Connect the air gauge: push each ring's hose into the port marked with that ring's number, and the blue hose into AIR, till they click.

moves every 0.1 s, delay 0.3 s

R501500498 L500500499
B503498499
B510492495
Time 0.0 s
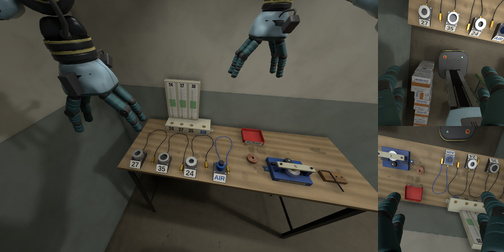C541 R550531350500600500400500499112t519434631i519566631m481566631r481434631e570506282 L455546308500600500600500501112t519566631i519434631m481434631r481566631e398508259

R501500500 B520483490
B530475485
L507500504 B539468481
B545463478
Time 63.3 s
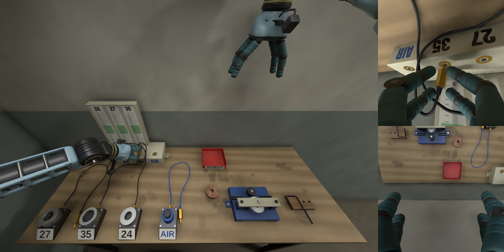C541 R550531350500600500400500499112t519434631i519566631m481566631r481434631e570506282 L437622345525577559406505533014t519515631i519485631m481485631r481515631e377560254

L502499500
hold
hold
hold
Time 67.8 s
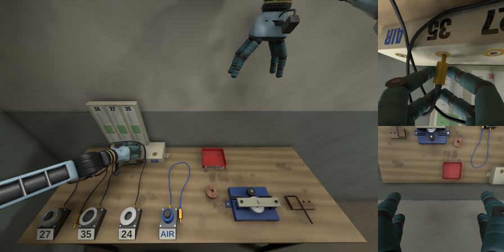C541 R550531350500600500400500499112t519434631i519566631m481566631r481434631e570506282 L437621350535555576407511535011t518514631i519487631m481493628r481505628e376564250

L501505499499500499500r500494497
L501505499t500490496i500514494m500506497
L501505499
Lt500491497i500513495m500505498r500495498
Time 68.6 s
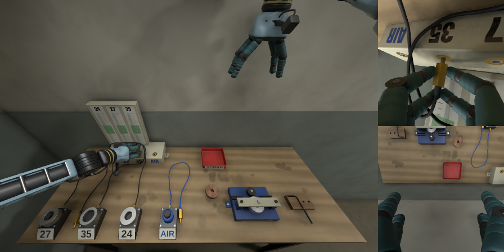C541 R550531350500600500400500499112t519434631i519566631m481566631r481434631e570506282 L437623351539555574408519534011t518513630i519487631m481493628r481505628e376564251

Lt501489496i500518493m500509496r500491496
Lt501476487i500535478m500527482r500474482
Lt501465475i500548456m500540462r500460461
Lt500461470i500551447m500543454r500458453
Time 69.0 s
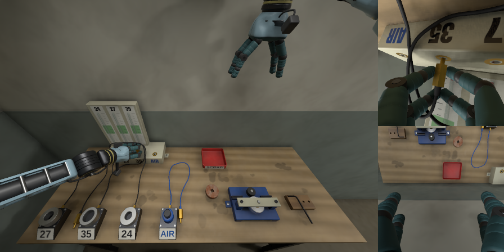C541 R550531350500600500400500499112t519434631i519566631m481566631r481434631e570506282 L437623351539555574408519534010t518513631i519486631m481493629r481505629e376564251

Lm500542454
hold
hold
hold
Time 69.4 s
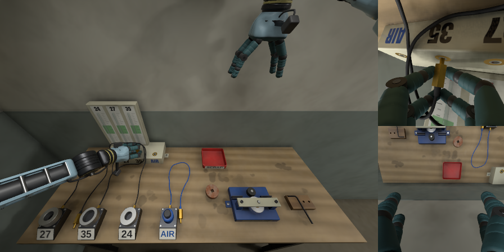C541 R550531350500600500400500499112t519434631i519566631m481566631r481434631e570506282 L437623351539555574408519534008t518511629i519487631m481495628r481503628e376564251

L501502499
L501504498
L501505498
L501506498
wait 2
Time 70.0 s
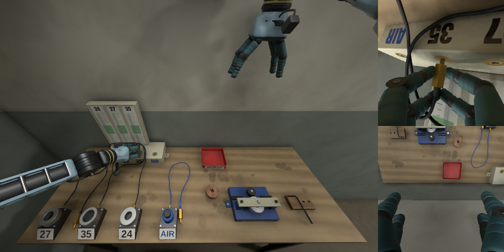C541 R550531350500600500400500499112t519434631i519566631m481566631r481434631e570506282 L437623351539555574408519534008t517511629i519487631m481495628r481503628e376564251

hold
hold
L501501499t502464472m500542455r500459455
L502499499t501471481i500544464m500534470r500467470
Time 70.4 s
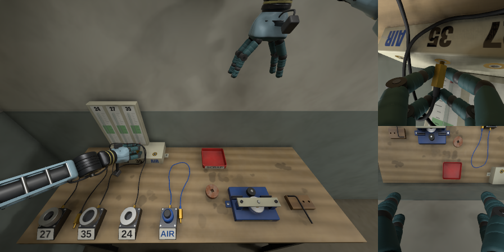C541 R550531350500600500400500499112t519434631i519566631m481566631r481434631e570506282 L437624350539555574408519534008t517511629i519487631m481495628r481503628e376564251

Lt501490495i500520489m500511493r500491493
L502499499t501505501i500498499m500490502r500512502
L501499498498501502500t501507502i500494500m500487503r500514503
L500498496496501505500t501507502i500494500
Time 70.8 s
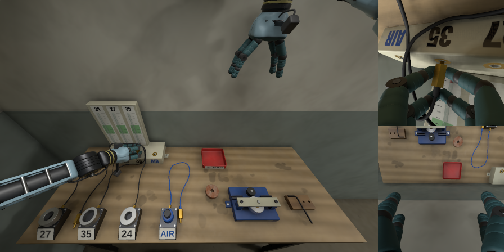C541 R550531350500600500400500499112t519434631i519566631m481566631r481434631e570506282 L437624351539555574408519534008t518511629i519487631m481495628r481504628e376564251

L499497493493502510500i500495500
L499496490490504514500t500501500i500498500
L499497487488505516500i500501500m500497500
L499497487487505516500i500501500m500499500
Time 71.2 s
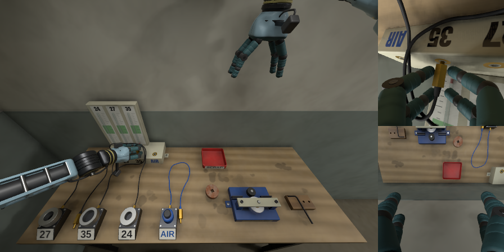C541 R550531350500600500400500499112t519434631i519566631m481566631r481434631e570506282 L437624350538557573408518534019t519518631i519482631m481485630r481515630e376564251

L500497489489504514500
L500497492492503511500
hold
L500499497498501503500
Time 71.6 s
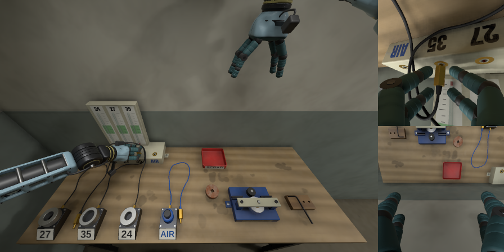C541 R550531350500600500400500499112t519434631i519566631m481566631r481434631e570506282 L436623346530572563407506537022t519519631i519481631m481481631r481518631e376561252

L500499498
hold
hold
Lt500495500i500504500m500505500r500496500
